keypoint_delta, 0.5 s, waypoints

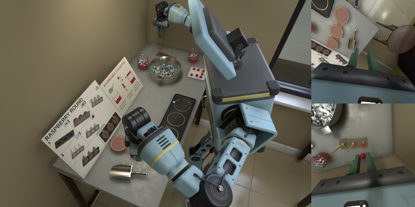R 50 934 1564, -1 100 -2, -90 0 44, 19. L -55 787 459, 0 100 0, -1 0 -100, 27. Base. Camera 1970, 1 74 68, 100 -1 0

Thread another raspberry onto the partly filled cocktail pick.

R500523501496500499504500495 L500500500499500500500500500 B500501500
